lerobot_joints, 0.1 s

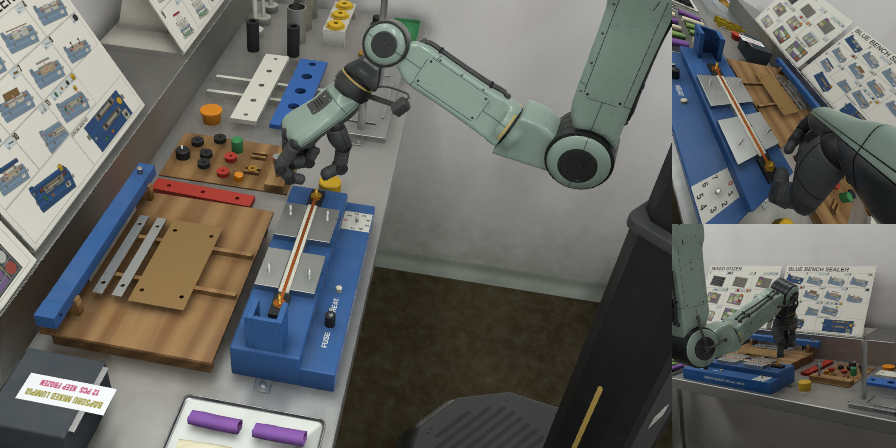R joints -28 -4 117 24 -85 -38, 403 281 96, 0 0 -100, 35 94 0, 14, tips 22 33 129, 23 79 131, 8 52 90, -13 48 80. Torso joints 798. Base. Camera -379 912 855, 57 -50 -65, -63 -77 4
{"j1.pos": -27.8, "j2.pos": -3.8, "j3.pos": 117.3, "j4.pos": 24.1, "j5.pos": -84.7, "j6.pos": -37.9, "grip.pos": 12, "thumb_x.pos": 22.3, "thumb_y.pos": 33.1, "thumb_z.pos": 128.9, "index_x.pos": 23.1, "index_y.pos": 79.3, "index_z.pos": 130.6, "middle_x.pos": 8.2, "middle_y.pos": 52.3, "middle_z.pos": 89.7, "ring_x.pos": -13.3, "ring_y.pos": 48.4, "ring_z.pos": 80.0, "t1.pos": 798.3, "forward.pos": 0.0, "left.pos": 0.0, "turn_left.pos": 0.0}

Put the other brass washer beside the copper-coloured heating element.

{"j1.pos": -27.6, "j2.pos": -3.4, "j3.pos": 116.8, "j4.pos": 24.2, "j5.pos": -84.7, "j6.pos": -38.1, "grip.pos": 12, "thumb_x.pos": 22.3, "thumb_y.pos": 33.6, "thumb_z.pos": 128.9, "index_x.pos": 22.8, "index_y.pos": 79.3, "index_z.pos": 130.5, "middle_x.pos": 8.2, "middle_y.pos": 52.4, "middle_z.pos": 89.9, "ring_x.pos": -13.2, "ring_y.pos": 48.4, "ring_z.pos": 79.2, "t1.pos": 798.3, "forward.pos": 0.0, "left.pos": 0.0, "turn_left.pos": 0.0}
